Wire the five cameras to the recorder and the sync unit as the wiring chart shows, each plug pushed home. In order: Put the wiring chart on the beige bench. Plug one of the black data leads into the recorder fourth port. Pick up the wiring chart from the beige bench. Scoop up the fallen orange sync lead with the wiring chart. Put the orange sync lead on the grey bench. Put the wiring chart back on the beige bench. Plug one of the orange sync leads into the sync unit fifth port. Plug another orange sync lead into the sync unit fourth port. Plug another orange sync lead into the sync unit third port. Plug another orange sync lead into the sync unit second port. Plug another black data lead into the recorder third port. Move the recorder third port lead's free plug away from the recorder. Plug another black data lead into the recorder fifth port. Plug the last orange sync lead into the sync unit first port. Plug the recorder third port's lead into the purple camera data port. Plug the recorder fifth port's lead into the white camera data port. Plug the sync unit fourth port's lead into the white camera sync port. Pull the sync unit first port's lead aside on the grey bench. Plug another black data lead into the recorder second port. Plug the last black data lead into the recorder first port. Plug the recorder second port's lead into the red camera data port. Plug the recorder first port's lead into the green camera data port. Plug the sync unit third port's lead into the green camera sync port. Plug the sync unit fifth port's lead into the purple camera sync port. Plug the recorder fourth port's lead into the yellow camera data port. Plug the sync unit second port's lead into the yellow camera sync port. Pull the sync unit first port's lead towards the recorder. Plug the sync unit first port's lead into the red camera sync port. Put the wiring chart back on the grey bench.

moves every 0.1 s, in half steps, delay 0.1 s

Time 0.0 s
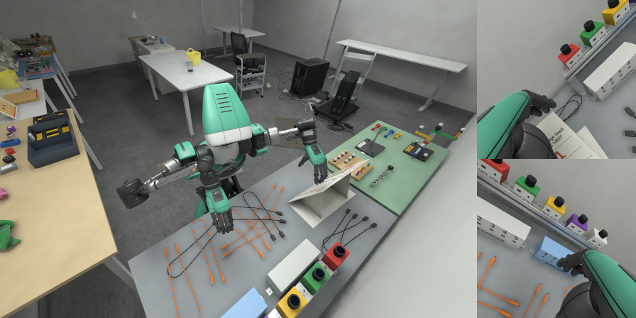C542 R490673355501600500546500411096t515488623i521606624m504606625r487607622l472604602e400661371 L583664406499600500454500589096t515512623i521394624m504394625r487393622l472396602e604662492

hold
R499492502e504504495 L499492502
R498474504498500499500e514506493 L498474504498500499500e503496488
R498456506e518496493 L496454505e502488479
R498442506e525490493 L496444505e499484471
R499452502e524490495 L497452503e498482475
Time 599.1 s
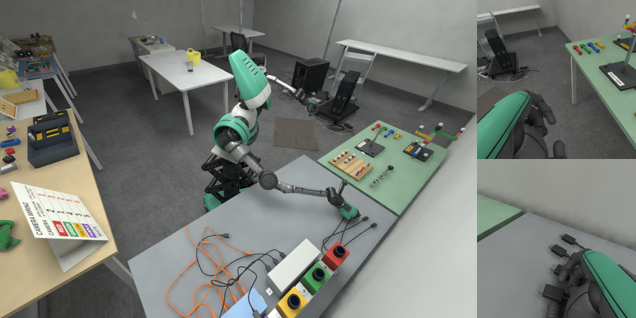C542 R661743406535587536573500432017t517524606i517569607m506544575r491540566l479539559e543694421 L648690580534587463426500433014t517473607i517432608m506457574r490460566l479461559e545637631

Ri499501502
Ri499501502
hold
Ri499502501
hold
R500500500
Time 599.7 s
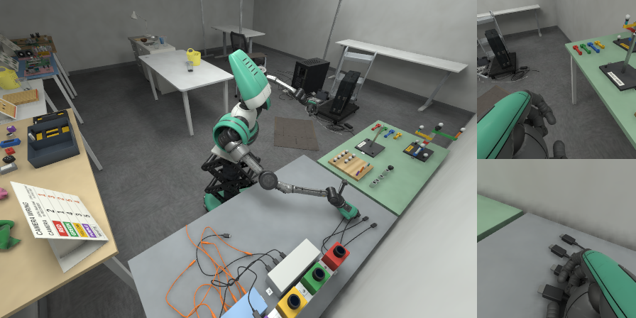C542 R661743406534587536573500432017t517524606i517569608m506544575r491540566l479539559e543695421 L648691580534587463426500433014t517473607i517432608m506457574r490460566l479461559e545637631

R497490497
R492478492
R488472488503500501500
R486476487i500499499
R490486491
hold
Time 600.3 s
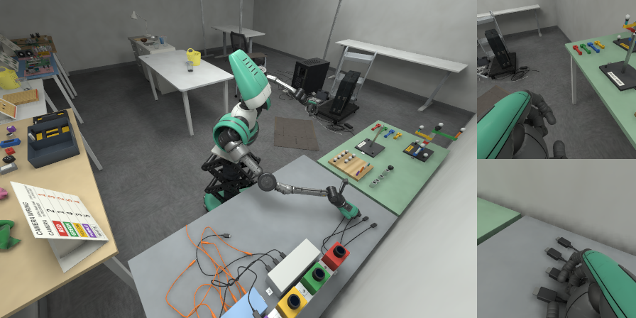C542 R659739404534586537573501432018t517524606i517570608m506544575r491540566l479539559e540695418 L648691580534587463426500433014t517473607i517432608m506457574r490460566l479461559e545637631

hold
hold
R501500502
R502504504
R503506507
R504508509497502499500
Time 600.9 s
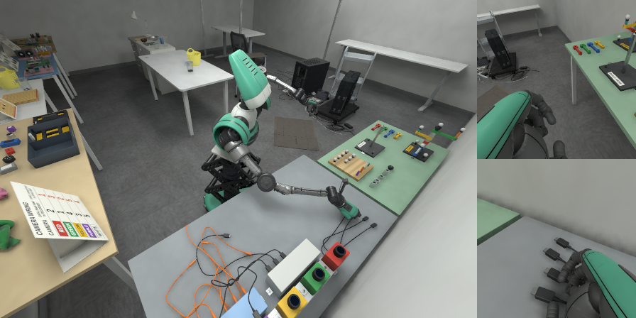C542 R659738404534586537573501432018t517524606i517570608m506544575r491540566l479539559e540695418 L648691580534587463426500433014t517473607i517432608m506457574r490460566l479461559e545637631

R504508509
R504508509
R503506507500502500500
R503508507
R502510506
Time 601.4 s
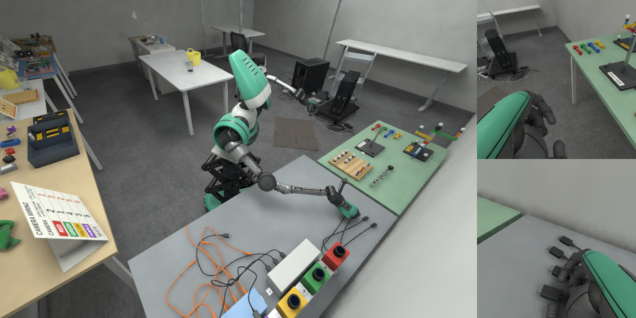C542 R660740406535587536572500431018t517524606i517570608m506544575r491540566l479539559e541695419 L648691580534587463426500433014t517473607i517432608m506457574r490460566l479461559e545637631

R502512504
R501512502
R501512502
R500512500
R500514500
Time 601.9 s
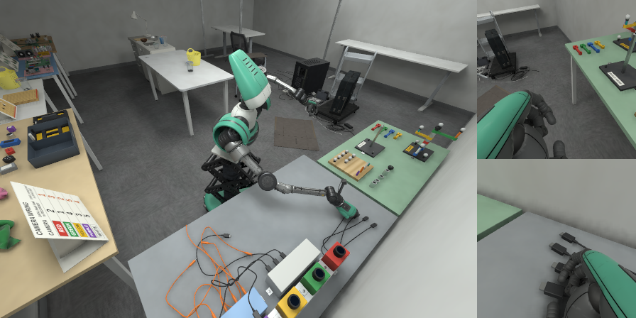C542 R660743407535587536572500430017t517524606i517569607m506544575r491540566l479539559e542696421 L648691580534587463426500433014t517473607i517432608m506457574r490460566l479461559e545637631

R500498500
hold
Ri500500501
hold
R498500501
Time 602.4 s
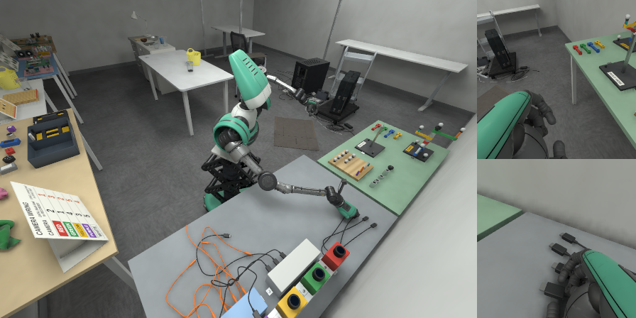C542 R660743407535587536572500430017t517524606i517569607m506544575r491540566l479539559e542696421 L648691580533587463426500433014t517473607i517432608m506457574r490460566l479461559e545637631

hold
R499496498
R495484493
R492472486i500500499
R488472481
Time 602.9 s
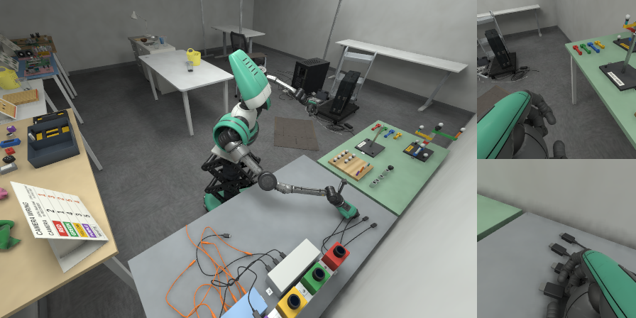C542 R660742407535587536572500430018t517524606i517569608m506544575r491540566l479539559e541696420 L648691580534587463426500433014t517473607i517432608m506457574r490460566l479461559e545637631

R489480483
hold
R499496498
hold
hold
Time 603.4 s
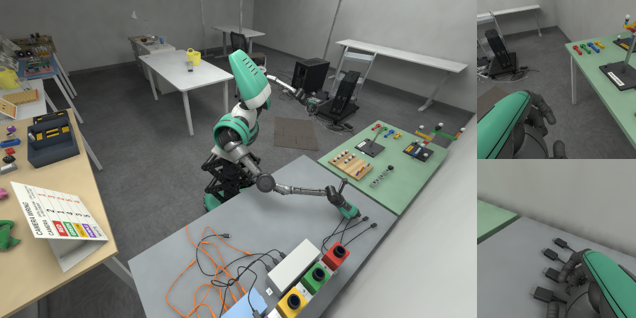C542 R658738404535587536572500430018t517524606i517569607m506544575r491540566l479539559e539695417 L648691580534587463426500433014t517473607i517432608m506457574r490460566l479461559e545637631

R500500500502500499500
R502500504
R503502507500498500500
R506504508500498500500
R506506508
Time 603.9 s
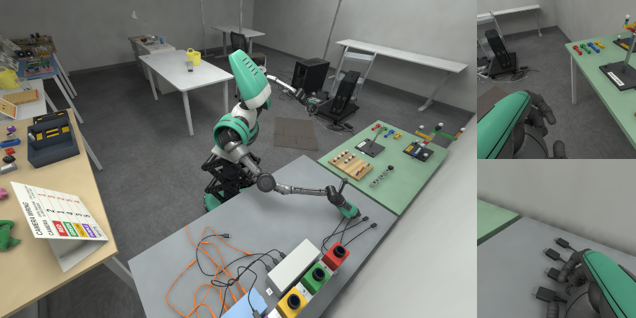C542 R659738405535587536572500431018t517524606i517570607m506544575r491540566l479539559e540695418 L648691580534587463426500433014t517473607i517432608m506457574r490460566l479461559e545637631

R506506508
R506504508500498500500
R505506507
R504508505
R502512504
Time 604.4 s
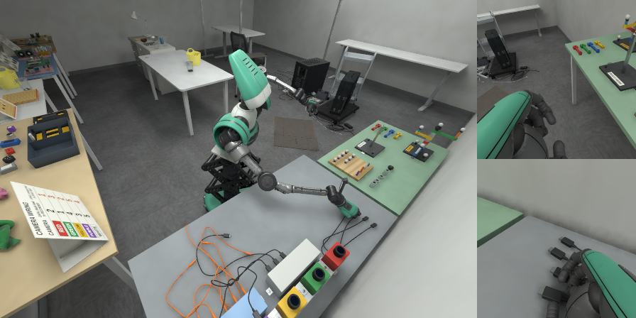C542 R660740406534586537573500432018t517524606i517570607m506544575r491540566l479539559e541695420 L648691580534587463426500433014t517473607i517432608m506457574r490460566l479461559e545637631

R501512502
R500512500
R500512500
R500512500
R500512500
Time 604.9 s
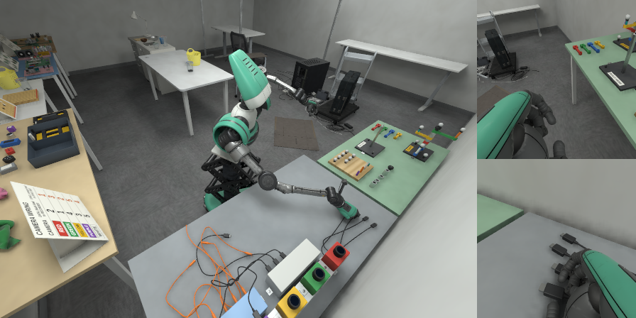C542 R660743407534586537573500432018t517524606i517569607m506544575r491540566l479539559e542695421 L648691580534587463426500433014t517473607i517432608m506457574r490460566l479461559e545637631

R500500500i500500501
R498498501
hold
R500500500
hold
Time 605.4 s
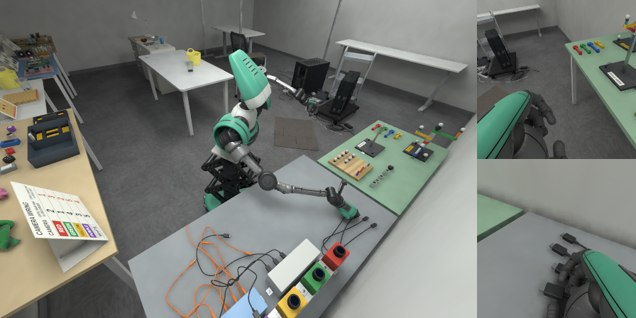C542 R660743407534586537573500432017t517524606i517569608m506544575r491540566l479539559e542696421 L648691580534587463426500433014t517473607i517432608m506457574r490460566l479461559e545637631

hold
Rt500502500i500498500
Rt500505500i500495500
hold
Ri501495500
Rt501502500i501495500
Ri501495500
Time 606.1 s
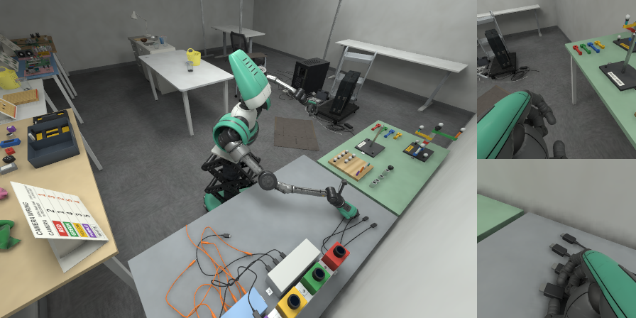C542 R660743407534586537573500432011t517528606i518565608m506543575r491540566l479539559e542695421 L648691580534587463426500433014t517473607i517432608m506457574r490460566l479461559e545637631

Rt500502500i500495500
Rt500503500i500495500
Rt500504500i500495500
Rt500500499i500499499
Rt500503498i501496497m500500498r499500499l500500499
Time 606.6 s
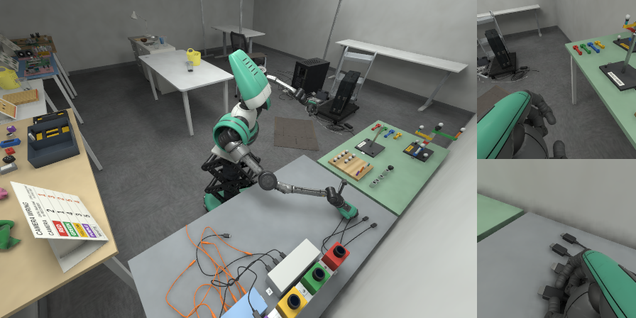C542 R660743407534586537573500432006t517531607i518559609m506543575r491540566l479539559e542695421 L648691580534587463426500433014t517473607i517432608m506457574r490460566l479461559e545637631

R500502500t500505497i501494496m500500497r500500497l500500497
R500502500t500503498i501496498m500500497
Rm500500497r500500497
Rm500500497r500500497l501500498
R500504500t500503498i501494497m500500497l501501498
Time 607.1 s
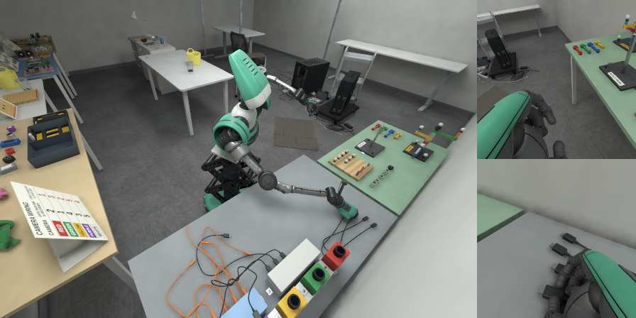C542 R660743407534586537573500432005t518531607i518560608m506544571r490540562l479540557e542695421 L648691580534587463426500433014t517473607i517432608m506457574r490460566l479461559e545637631

Rt500504498m500500497r500500497l501501498
Rt500505497i501493496m500500497r500500497l500500498
Rt500506497m500500497l500500498
Ri501492496m500500497r500501498l500500498
Rm500500497l500501498
Rm500501498r499501499
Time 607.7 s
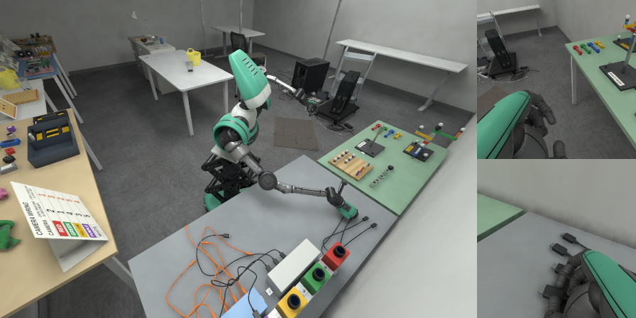C542 R660743407534586537573500432005t518531607i518560608m506544565r491540558l479540553e542695421 L648691580534587463426500433014t517473607i517432608m506457574r490460566l479461559e545637631

hold
Rm500501499r499501499l500501499
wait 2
R500496500t500507496i502491495r500502499
R500490500t500508495i502490494
R500480500t500507496i502491495
R500470500t499504497i501494497
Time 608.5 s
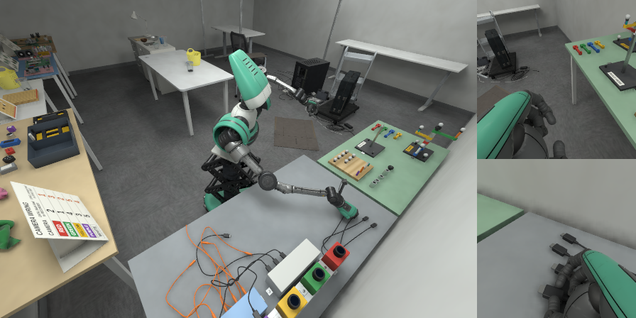C542 R660742407534586537573501432006t518532607i518560608m506545563r490543556l478542551e542696421 L648691580534587463426500433014t517473607i517432608m506457574r490460566l479461559e545637631

R500460500t499503498
R500452500
R500442500
R500434500
R500432500
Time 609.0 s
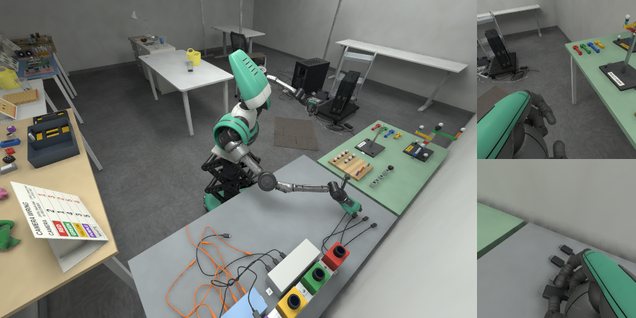C542 R660731407534586537573500432006t518531607i518560608m506545563r490543556l478542551e541694418 L648691580534587463426500433014t517473607i517432608m506457574r490460566l479461559e545637631

R500442500
R500464500
hold
hold
hold
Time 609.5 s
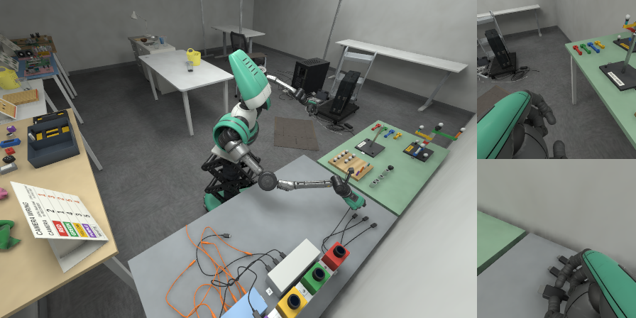C542 R660721407534586537573500432006t518531607i518560608m506545563r490543556l478542551e542691416 L648691580534587463426500433014t517473607i517432608m506457574r490460566l479461559e545637631

hold
B500503498
B500510492
B500522483
B500533475
B500543468
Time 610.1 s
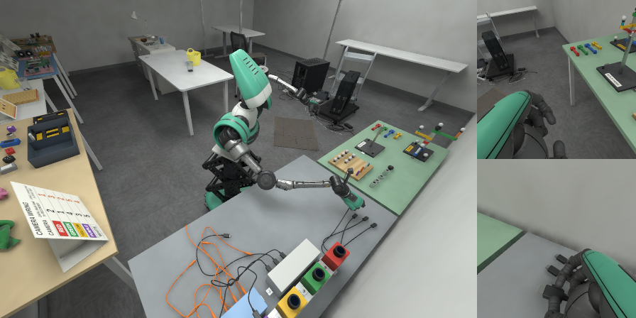C542 R659721406536586536571501430006t518531607i518560608m506545563r490543556l478542551e541691419 L652690580533587462424501435014t517473607i517432608m506457574r490460566l479461559e549637634

B500550462
B501556458
B501557457
B501555458
B501550461
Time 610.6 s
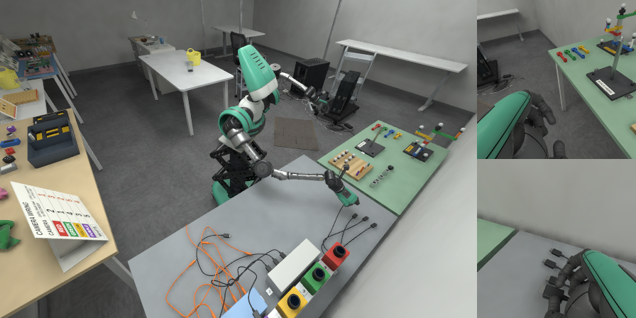C542 R654721410540586531561500421006t518531607i518560608m506545563r490543556l478542551e539691437 L671691584527587458416500446014t517473607i517432608m506457574r490460566l479461559e574637649

B501544466
B500535473
B499524482
B500511491
hold
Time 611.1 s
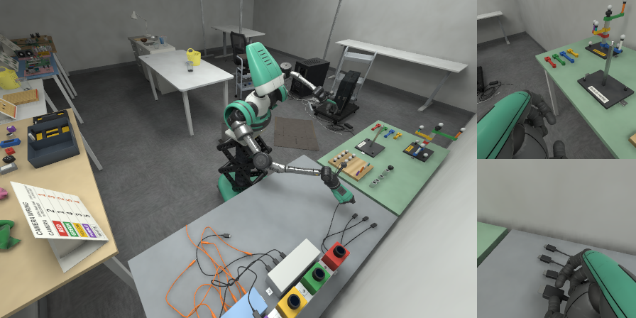C542 R651721413542586527553500415006t518531607i518560608m506545563r490543556l478542551e538691452 L685691584523587455411500454014t517473607i517432608m506457574r490460566l479461559e597637658

hold
hold
hold
hold
hold
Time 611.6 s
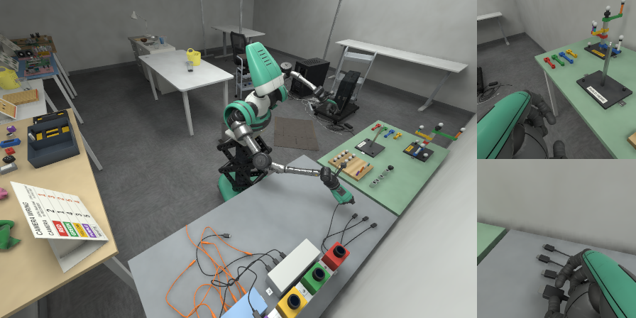C542 R651721412543586527553500415006t518531607i518560608m506545563r490543556l478542551e538691452 L684691583523587456411500455014t517473607i517432608m506457574r490460566l479461559e598637658

hold
R479500489500506500500
R457500480500516500500
R436502474500526500500
R428504473500534500500t499504497
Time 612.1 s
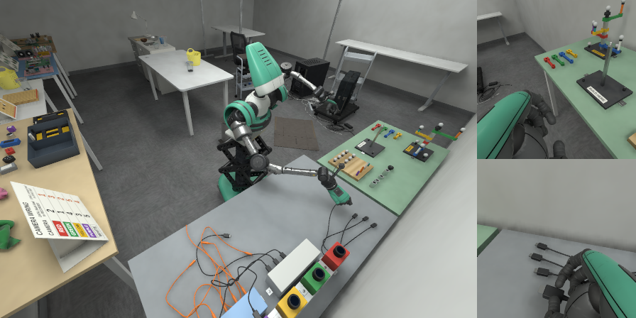C542 R645721409545586524547500412006t518531607i518560608m506545563r490543556l478542551e535693451 L684691583523587456411500455014t517473607i517432608m506457574r490460566l479461559e597637658

R418506470500538500500t499505496i501493497
R413506469500540500500t499506496
R409508467500540500500t500507496i502491496
R406510467500540500500t500507495i502490494
R402510465501538502500t501508495i502489494e432512494
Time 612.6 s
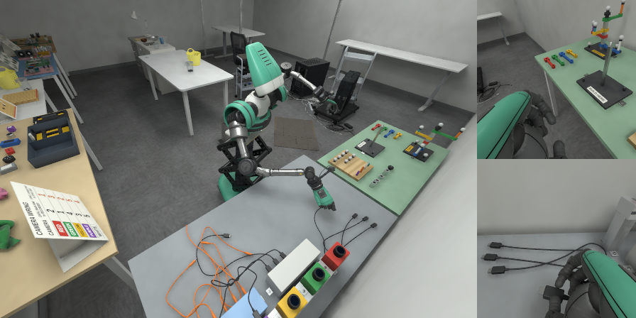C542 R625723401550586508515500401006t517532607i519560609m506545563r490543556l478542551e518700449 L684691583523587456411500455014t517473607i517432608m506457574r490460566l479461559e597637658

R399510465501538502500e432506494
R399512465500540500500e435504498
R399514465500540500500
R400514463501540502500
R402514462501540502500
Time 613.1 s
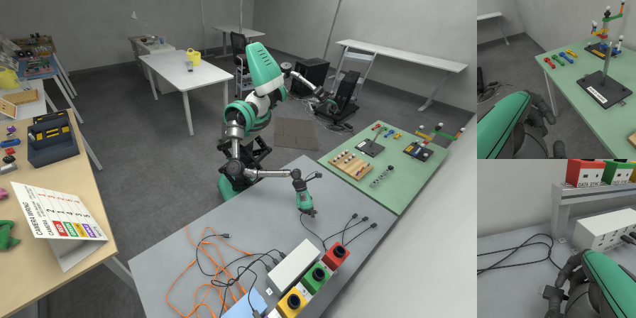C542 R600725392550586491482500402006t517532607i518560609m506545563r490543556l478542551e502702449 L684691583523587456411500455014t517473607i517432608m506457574r490460566l479461559e597637658

R404514461501540502500
R407514459500540500500
R412514459500540500500e467494500
R417514458501540502500
R424514458500540503500t500505497i501492496
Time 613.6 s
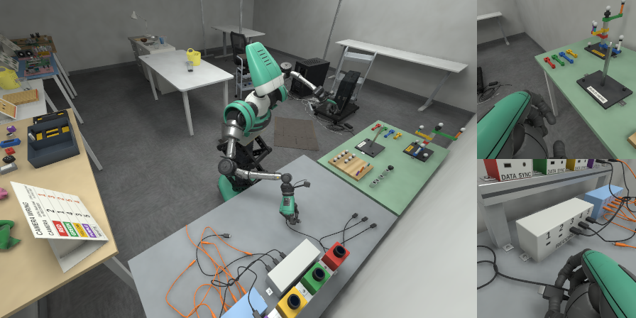C542 R576729382545586475450501413006t517532607i518560609m506545563r490543556l478542551e491702450 L684691583523587456411500455014t517473607i517432608m506457574r490460566l479461559e597637658

R430514456498540501500t500504497i501493496
R441514457498540501500t500503498i501494497
R449510454500540500500
R459510451500540500500
R468512449500536500500
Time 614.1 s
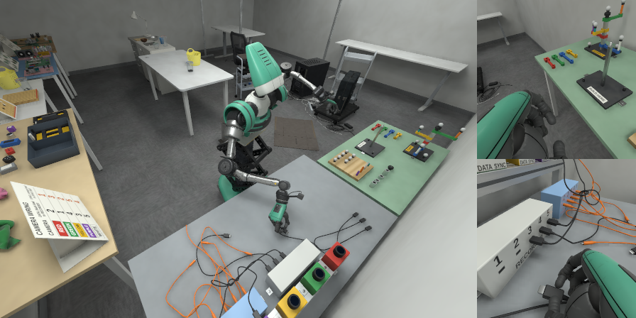C542 R560732370533586461424501435006t518532607i518560609m506545563r490543556l478542551e491703450 L684691583523587456411500455014t517473607i517432608m506457574r490460566l479461559e597637658

R481512449500524503500t500504497i501493496
R490508452500512503500i501492496
R497504467t500506496i502491495
Rt500507496i502490495
Rt500506496i502491495
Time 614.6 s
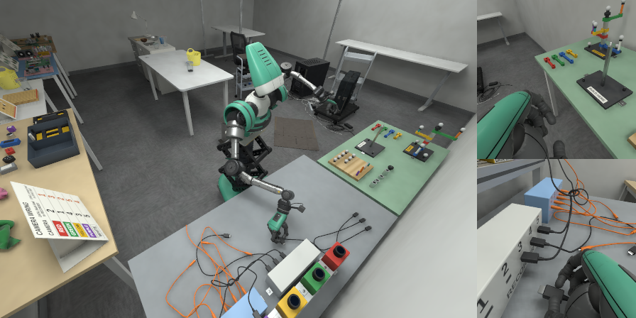C542 R556735359526586457415500448006t518532607i519560609m506545563r490543556l478542551e500702448 L684691583523587456411500455014t517473607i517432608m506457574r490460566l479461559e597637658

Rt499502498i500494497
hold
R504498495t499504497i501493496
R515494481t500505497i502492496
R524490469
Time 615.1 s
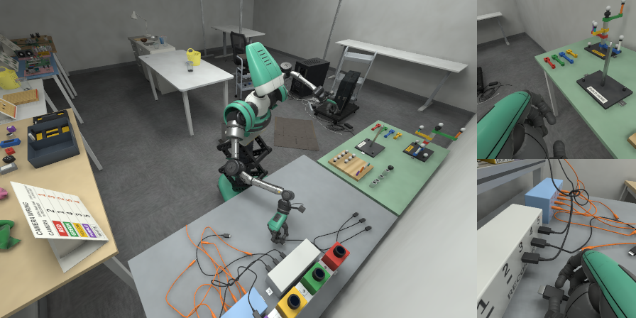C542 R557734358526586457415500447006t518532607i518560609m506545563r490543556l478542551e500701448 L684691583523587456411500455014t517473607i517432608m506457574r490460566l479461559e597637658

R527488463t500506496i502491495
R524490469t500508495i501490494
R517494476t500509495i501488493
R511496484
R505498494t500505496i502492495
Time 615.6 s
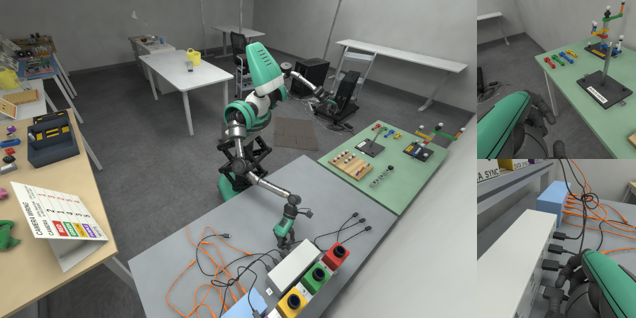C542 R562733351526586457415500447006t518532607i518560609m506545563r490543556l478542551e511698446 L684691583523587456411500455014t517473607i517432608m506457574r490460566l479461559e597637658

hold
hold
hold
R500498497
R502498496
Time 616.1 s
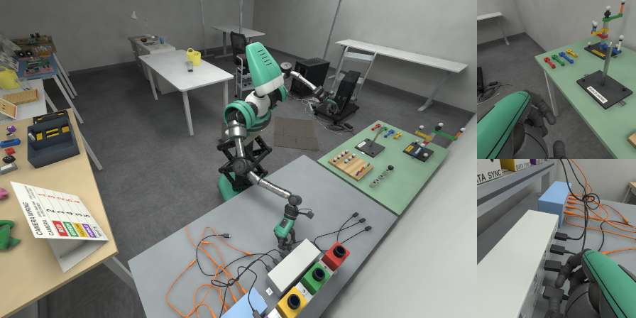C542 R563733350526586457415500447006t518532607i519560608m506545563r490543556l478542551e512697445 L684691583523587456411500455014t517473607i517432608m506457574r490460566l479461559e597637658

R504498495
R504498495
hold
R503500498
R503500495t500505497
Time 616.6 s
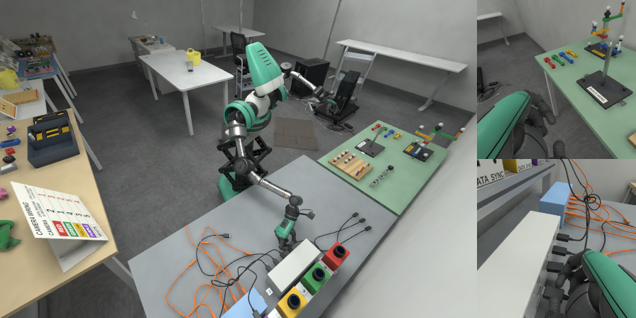C542 R563732349526586457415500447006t517532607i519560608m506545563r490543556l478542551e513696445 L684691583523587456411500455014t517473607i517432608m506457574r490460566l479461559e597637658

R505500494t500506497i501491496
Rt501507496i501489495
Rt502509495i502488494
Rt502511494i503487492
Rt502512493i503485491
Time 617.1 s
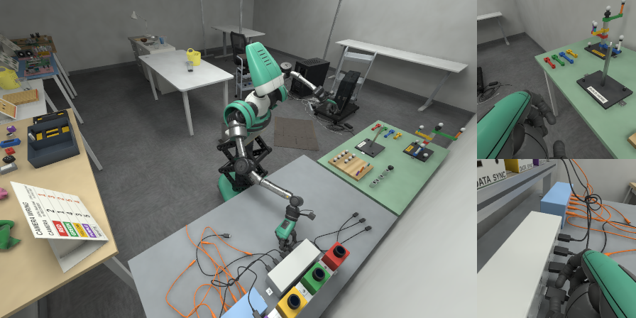C542 R564732349526586457415500447006t517532607i518560609m506545563r490543556l478542551e514696445 L684691583523587456411500455014t517473607i517432608m506457574r490460566l479461559e597637658

Rt502514492i503484490
R502502499t502519489i502480487
R502504499t503520488i502480486
R503506498t503517490i504482489
R506504495
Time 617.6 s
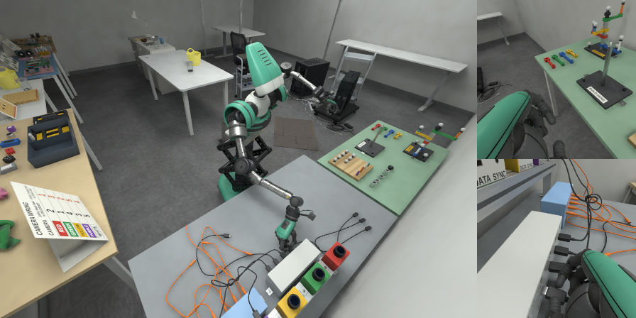C542 R564733349526586457415500447005t517532607i519560608m506545563r490543556l478542551e514696445 L684691583523587456411500455014t517473607i517432608m506457574r490460566l479461559e597637658

R508502494t503519488i504481487
R508500491t503521486i505479485
R510500490
R511500489
R511500489
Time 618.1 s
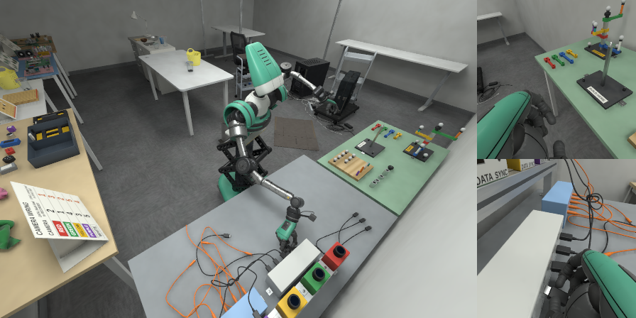C542 R565733348526586457415500448006t517532607i518560608m506545563r490543556l478542551e516695445 L684690583523587456411500455014t517473607i517432608m506457574r490460566l479461559e597637658

R513500487
hold
R513500490
hold
R509502493
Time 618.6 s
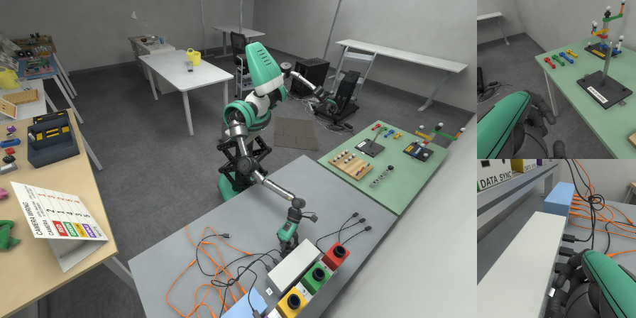C542 R566733346526586457415500448006t517532607i518560608m506545563r490543556l478542551e519693445 L684690583523587455411500455014t517473607i517432608m506457574r490460566l479461559e597637658

hold
R509504495
hold
hold
hold
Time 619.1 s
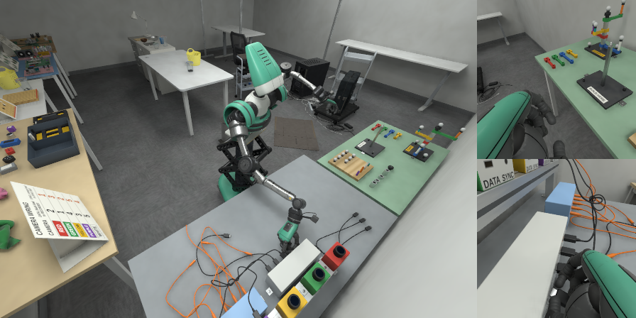C542 R566733346526586457415500448005t517532607i518560608m506545563r490543556l478542551e520693445 L684690583523587456411500455014t517473607i517432608m506457574r490460566l479461559e597637658

R502502499500500500500
hold
hold
hold
R500500500
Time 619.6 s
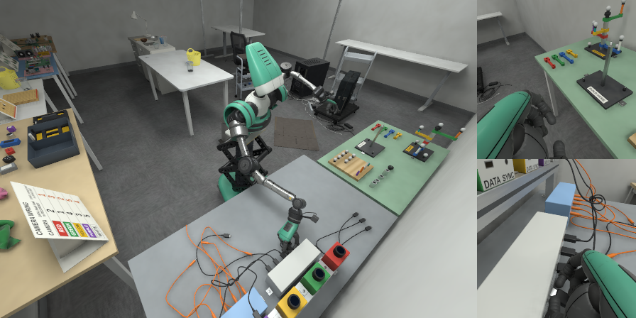C542 R566733346526586457415500448005t517532607i518560608m506545563r490543556l478542551e519693445 L684691583523587456411500455014t517473607i517432608m506457574r490460566l479461559e597637658

hold
hold
hold
hold
R500500500
hold
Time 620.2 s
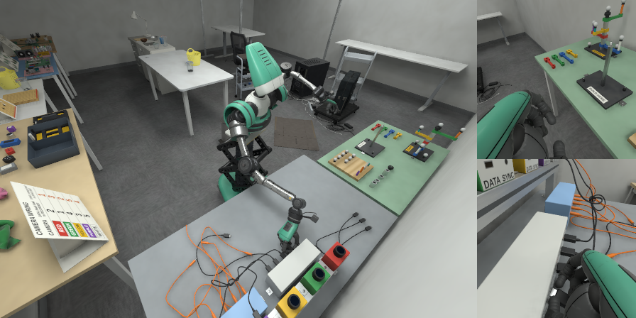C542 R566733346526586457415500448005t518532607i518560608m506545563r490543556l478542551e519693445 L684691583523587456411500455014t517473607i517432608m506457574r490460566l479461559e597637658

hold
hold
Rt501514492i503486492
R503504498t500502499i500497499
R505504496t500499500i499501500
Rt501498500i499502500
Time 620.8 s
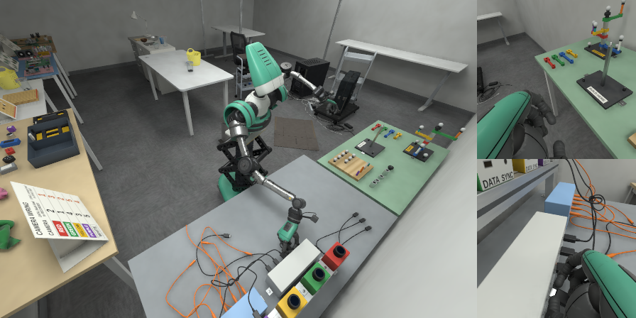C542 R566733346526586457415500448005t517532607i519560609m506545563r490543556l478542551e519693445 L684691583523587456411500455014t517473607i517432608m506457574r490460566l479461559e597637658

Rt501497501i500502500
Rt501496501i500502500
R502500499
Rt501496501
hold
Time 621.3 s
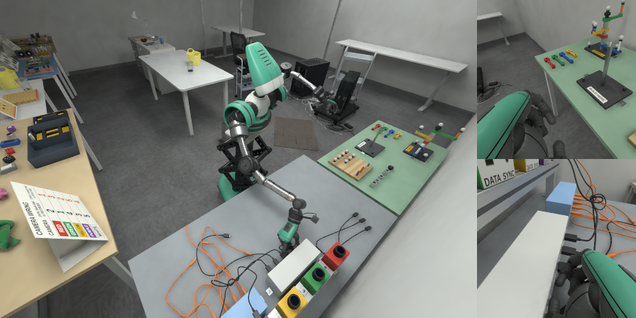C542 R567733346526586457415500448009t517530607i518563609m506545563r490543556l478542551e520693445 L684691583523587456411500455014t517473607i517432608m506457574r490460566l479461559e597637658

R502500499
R500502500
Rt502498501
R498502501t502498501
R497500502t502498501
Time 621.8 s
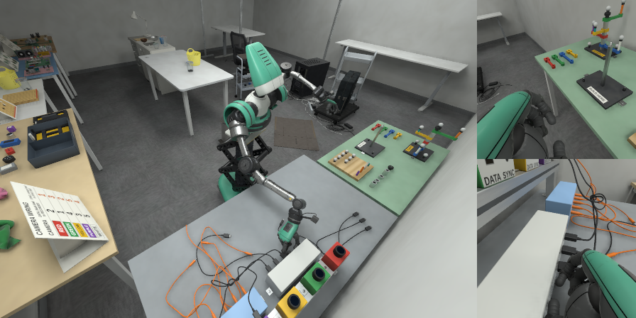C542 R567734346526586457415500448011t517528607i518563608m506545563r490543556l478542551e520693445 L684691583523587456411500455014t517473607i517432608m506457574r490460566l479461559e597637658

R493500508i499501500
R487502515
R483502524t500502500i500501500m500500502r500499501l500499501
R480502526t499503500i500501500
R482502522t499503499m500499503r500499502l500499502
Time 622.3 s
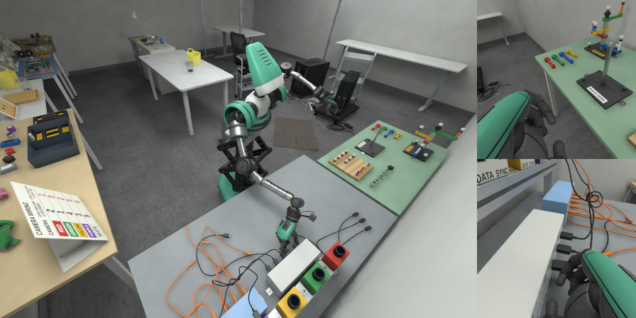C542 R565734349526586457415500448013t519527608i518563608m506545563r490543556l478542551e515696445 L684691583523587456411500455014t517473607i517432608m506457574r490460566l479461559e597637658

R490502513t499502499m500499505l501498503
Ri500500499m500500506r500499506l501499505
Rm500500506r500500504
Rm500500505r500499503l500500502
R498500501500498500500t500498500i500502500m500500502r500500502l500500502
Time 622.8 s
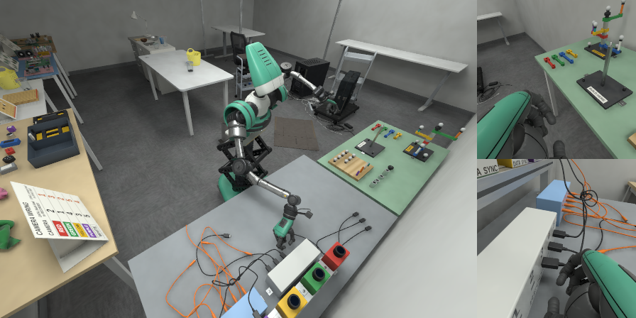C542 R562734352526586457415500448009t518530607i518564608m506544571r490541562l479540556e511698446 L684691583523587456411500455014t517473607i517432608m506457574r490460566l479461559e597637658

R499500511500484497500t499494500i499505500m500500502r500500502
R497498522502464499500r500500502
R495498532500450500500r500500502l500500502
R495496532500444500500
R495496532500440500500e402488505
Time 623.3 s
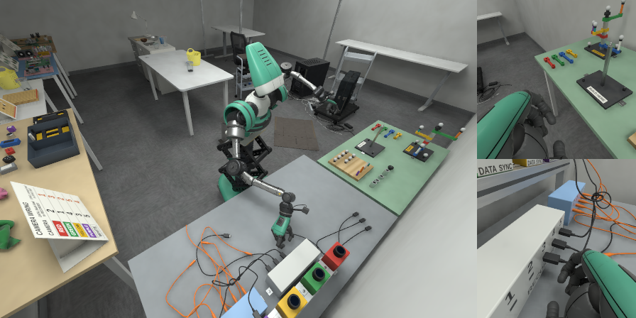C542 R562734355534586463427500432017t517524607i517569608m506544574r490541564l478540558e500701447 L684691583523587456411500455014t517473607i517432608m506457574r490460566l479461559e597637658

R496492531500440500500r500499501
R496494534502440499500
R497494532502440499500
R497494532502440499500
R497494532502442499500
